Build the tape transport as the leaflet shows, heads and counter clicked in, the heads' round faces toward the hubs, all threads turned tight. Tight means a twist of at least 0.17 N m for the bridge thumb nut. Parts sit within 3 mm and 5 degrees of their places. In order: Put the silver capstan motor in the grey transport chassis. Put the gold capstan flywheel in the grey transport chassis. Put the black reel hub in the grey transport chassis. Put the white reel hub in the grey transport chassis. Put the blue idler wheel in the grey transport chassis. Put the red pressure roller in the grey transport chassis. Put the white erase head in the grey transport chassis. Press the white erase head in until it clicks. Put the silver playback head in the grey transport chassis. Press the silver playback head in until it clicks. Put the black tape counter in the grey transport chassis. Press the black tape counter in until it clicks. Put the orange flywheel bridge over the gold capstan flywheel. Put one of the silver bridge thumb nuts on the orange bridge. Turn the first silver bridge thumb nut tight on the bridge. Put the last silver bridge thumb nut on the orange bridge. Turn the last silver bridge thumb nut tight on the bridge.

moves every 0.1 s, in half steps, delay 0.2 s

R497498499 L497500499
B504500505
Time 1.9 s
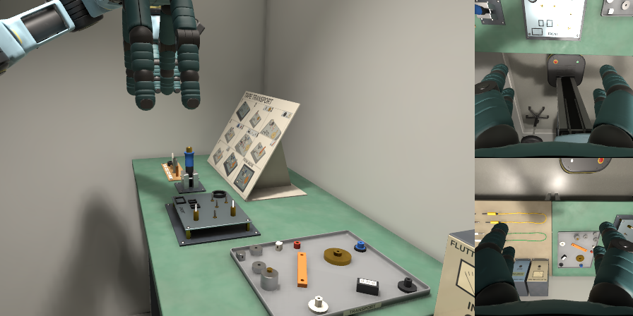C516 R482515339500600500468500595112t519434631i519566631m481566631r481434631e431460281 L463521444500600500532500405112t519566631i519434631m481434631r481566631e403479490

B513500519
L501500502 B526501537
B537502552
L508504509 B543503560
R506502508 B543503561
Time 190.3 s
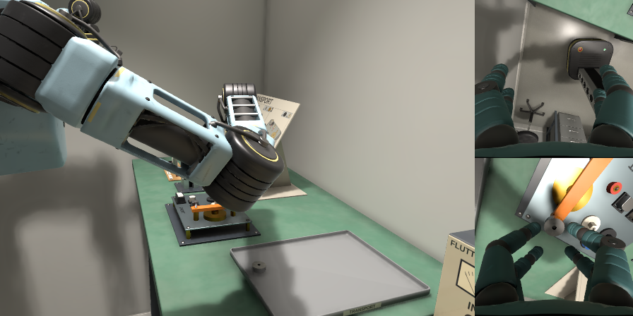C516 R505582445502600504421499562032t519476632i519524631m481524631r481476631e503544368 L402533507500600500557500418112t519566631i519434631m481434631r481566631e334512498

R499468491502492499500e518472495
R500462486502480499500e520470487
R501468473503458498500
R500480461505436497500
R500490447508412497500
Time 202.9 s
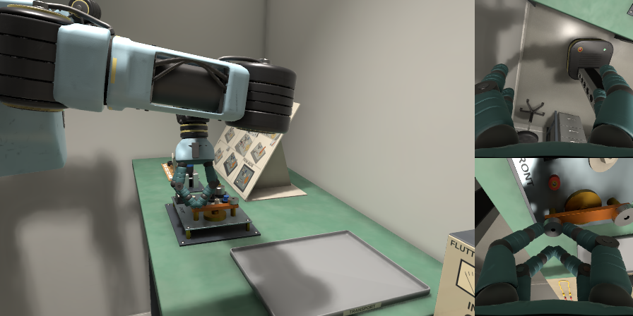C516 R481581431502596473600499503019t519482630i519517630m481505631r481494631e510521375 L402533507500600500557500418112t519566631i519434631m481434631r481566631e334513499

R483500511500658500500
R487500513500658500500
R491500516500658500500
R495500518500658500500e504530442
R500500517500658500500e503528440
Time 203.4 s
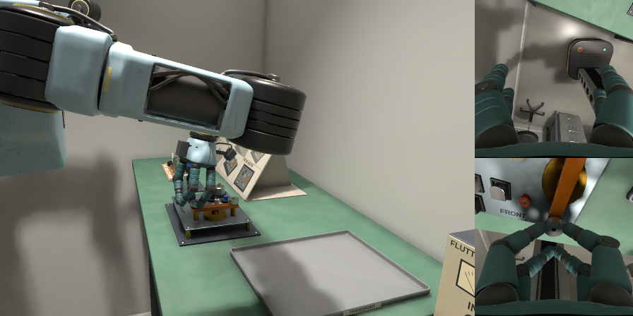C516 R478581433477596486547498412019t519483630i519518631m481505631r481494631e511526368 L402533507500600500557500418112t519566631i519434631m481434631r481566631e334513499

R504500517501660502500t500512496i500477490
R507500514501660502500
R512500514501660502500
R512500511501658502500
R516500509500658500500
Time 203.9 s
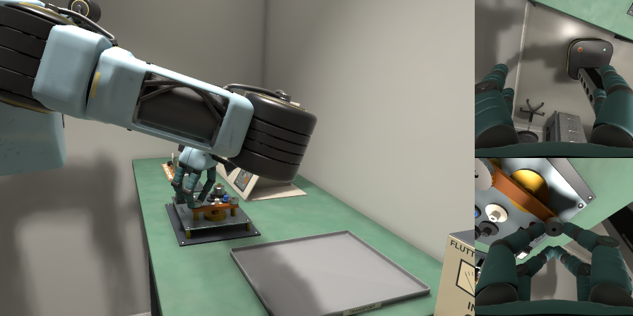C516 R478581437478596515441499419019t519483630i519518631m481505631r481494631e512530357 L402533507500600500557500418112t519566631i519434631m481434631r481566631e334513499

R517500503503658501500
R519500499503660501500
R518500495503660501500
R516500492502656499500
R513500491502638499500
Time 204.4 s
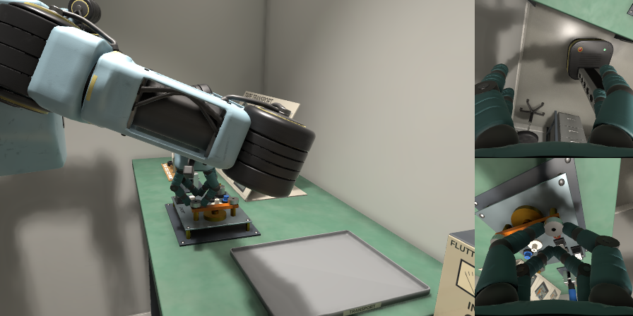C516 R482581439503596527401499516019t519482630i519517631m481505631r481494631e511534354 L402533507500600500557500418112t519566631i519434631m481434631r481566631e334513499

R509498492502612499500e454574536
R504500492502574499500e452576522
Re463558513
hold
R501500497500506500500
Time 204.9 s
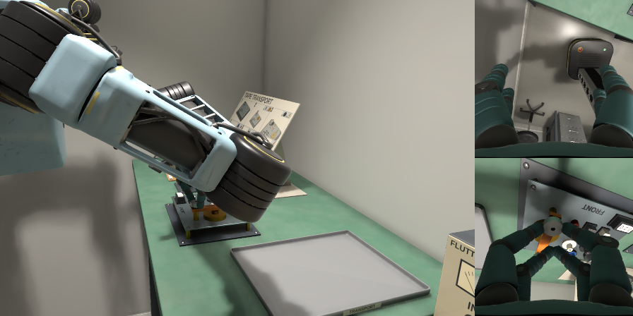C516 R485581437522596517443499582019t519482631i519517630m481505631r481494631e505544360 L402533507500600500557500418112t519566631i519434631m481434631r481566631e334513499

hold
hold
hold
R500500500500486500500t500507498i500489496m500488494r500512494
R498500501498468501500t500501500i500501500m500499500r500499500
R495500503499438503500t500498500i500502500m500502500r500498500
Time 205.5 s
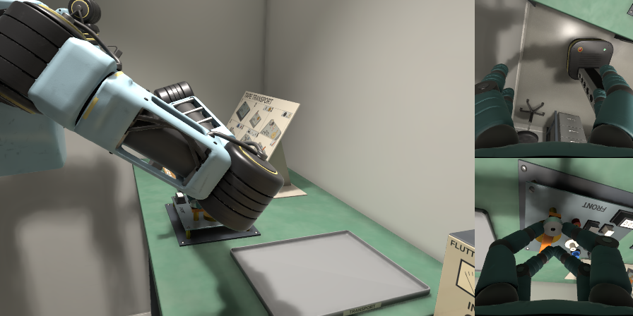C516 R485581437523596516447499585019t519482630i519517630m481505631r481495631e502548361 L402533507500600500557500418112t519566631i519434631m481434631r481566631e334513499

R493502507498408504500t500496500i500504500m500504500r500496500
R488502508498380504500t500491500i500508500m500513500r500487500
R484500506497362502500t500491500i500508500m500516500r500485500
R482498502497354502500t500497500i500503500
R480500499496350501500t500503500i500499500m500508499
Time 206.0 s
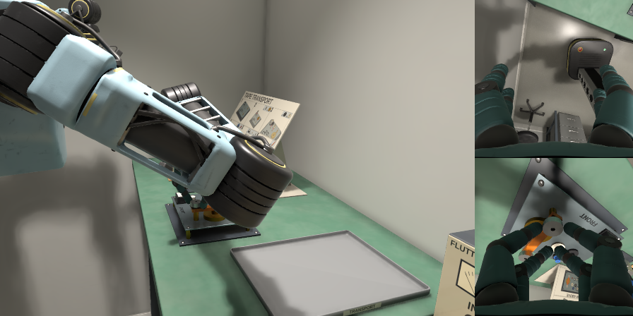C516 R483581439512597522415499553028t519477631i519521631m481510632r481489631e505545357 L402533507500600500557500418112t519566631i519434631m481434631r481566631e334513499

R481500496497348499500
R483500492497348499500
R484498487497348499500m500501500
R486498483498348497500
R488500482499348496500
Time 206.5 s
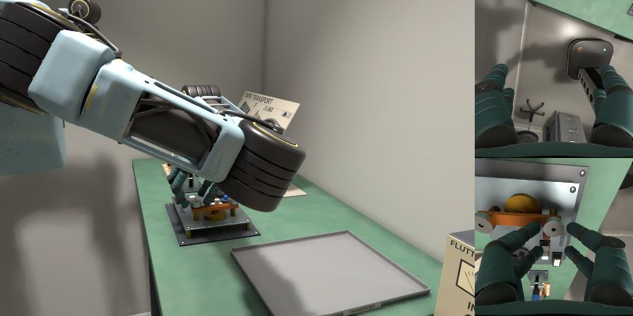C516 R479582439489598519412499453032t519476631i519524631m481523631r481477631e509539356 L402533507500600500557500418112t519566631i519434631m481434631r481566631e334513499

R491500480499348496500
R495500479499348496500
R500498478501348494500
R504500478502348496500
R509500477504346495500
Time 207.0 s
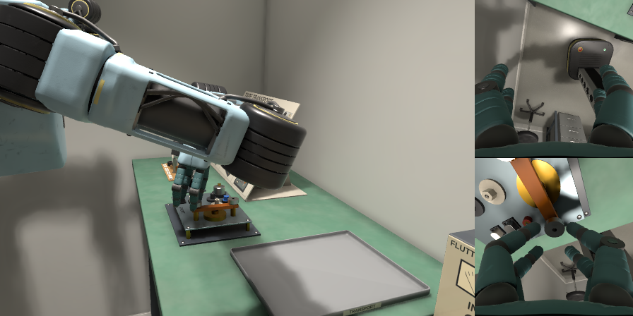C516 R477582435481598499497499400031t519476631i519523631m481523631r481477631e510534363 L402533507500600500557500418112t519566631i519434631m481434631r481566631e334513499

R514500481505348497500
R516500484505348497500
R518500488506348498500
R520500491506348498500
R521500495506348501500
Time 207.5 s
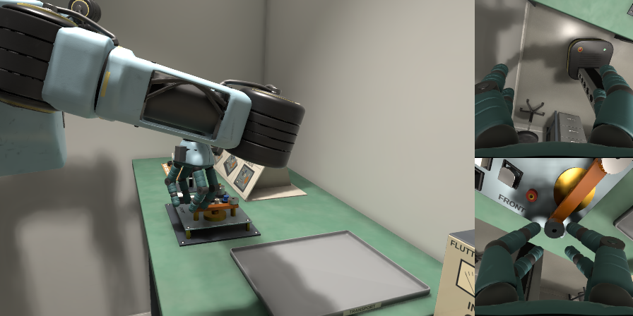C516 R479582431493599487586499449031t519476631i519523631m481524631r481477631e510529367 L402533507500600500557500418112t519566631i519434631m481434631r481566631e334513499

R522500500506348501500
R521500505506348501500
R518500509505348504500
R516500513505348504500
R511500517503348505500
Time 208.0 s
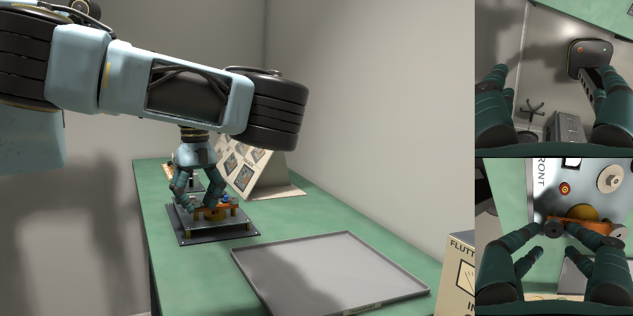C516 R483582431506599491586499551031t519476631i519523631m481524631r481477631e512524366 L402533507500600500557500418112t519566631i519434631m481434631r481566631e334513499

R506500520503348505500
R502500521502352506500
R497500517501378504500e502464511
R495500511499412503500e501396526 Le501502502
R499500503e495370532
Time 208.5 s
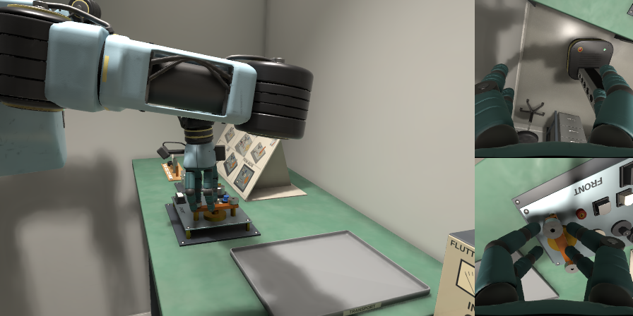C516 R486582435506600501498499600031t519476631i519523631m481524631r481477631e513520365 L402533507500600500557500418112t519566631i519434631m481434631r481566631e334513499

Re492394524
hold
hold
hold
hold
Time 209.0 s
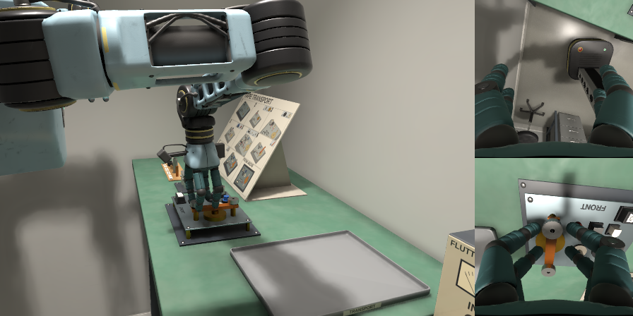C516 R485583437505600503460499592031t519476631i519523631m481524631r481477631e513502369 L402533507500600500557500418112t519566631i519434631m481434631r481566631e334513499

hold
R499498498t500507500i500494500m500495500r500506500
Rt500510500i500491500
Rt500505500i500496500m500495500r500506500
Rt500499500m500495500r500506500
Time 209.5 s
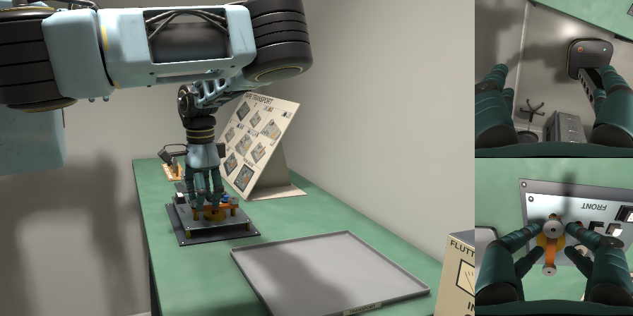C516 R485582437504600503461499592025t519479631i519521631m481522631r481479631e512502369 L402533507500600500557500418112t519566631i519434631m481434631r481566631e334513499

R499498498i500501500m500495500
Rt500505498i500494498m500495498r500505498
Rt500512496i500485495m500488495r500512494
Rt500517494i500477491m500482491r500519490
R501498497500502500500t500517494i500477490m500483492r500517491
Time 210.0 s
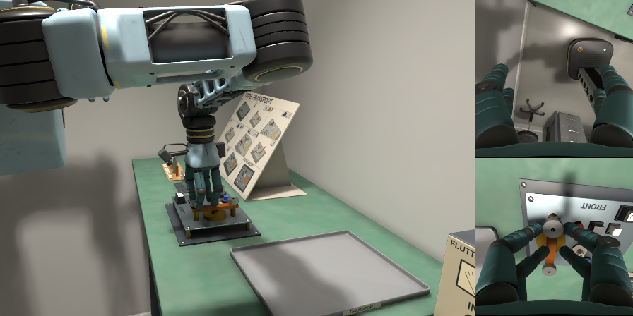C516 R485582437504600503461499592021t519481631i519518631m481514630r481487631e512502369 L402533507500600500557500418112t519566631i519434631m481434631r481566631e334513499

R499498496500516500500m500489495r500511495
R502498492500538500500
R501498487500570500500
R500498483500600500500
R498498479500624500500
